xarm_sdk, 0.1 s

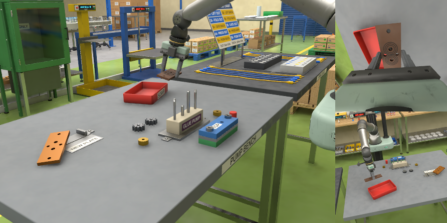R 753 -84 106, 23 6 -97, -95 -20 -24, 56. Base. Camera 3 1016 383, 54 -78 -32, -82 -57 -1
arm.set_servo_cartesian([752.6, -84.4, 106.4, -166.1, 0.8, -77.9])
arm.set_gripper_position(432)
base.move(0.0, 0.0, 0.0)

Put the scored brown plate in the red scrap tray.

arm.set_servo_cartesian([790.3, -47.5, 99.4, -165.1, 0.4, -76.4])
arm.set_gripper_position(352)
base.move(-0.1, 0.2, 0.0)
